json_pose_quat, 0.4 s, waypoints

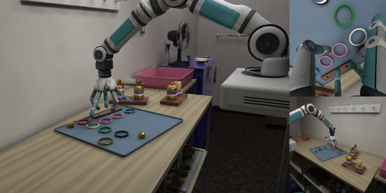R 705 20 69, -2 0 -100, 96 -28 -2, 62, tips 0 -39 141, 111 -36 131, 23 32 141, -23 31 141, -113 -37 129. Base. Camera 36 965 443, 43 -86 -27, -89 -45 0
{"arm": {"position": [0.705, 0.020, 0.069], "rotation": [0.005, -0.799, -0.602, 0.009], "gripper": 0.062, "thumb": [0.000, -0.039, 0.141], "index": [0.111, -0.036, 0.131], "middle": [0.023, 0.032, 0.141], "ring": [-0.023, 0.031, 0.141], "little": [-0.113, -0.037, 0.129]}, "base": [0.000, 0.000, 0.000]}

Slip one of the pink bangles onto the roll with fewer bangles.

{"arm": {"position": [0.708, 0.023, 0.010], "rotation": [0.002, -0.798, -0.603, 0.004], "index": [0.113, -0.037, 0.128], "middle": [0.023, 0.031, 0.140], "ring": [-0.023, 0.031, 0.140], "little": [-0.113, -0.036, 0.130]}}
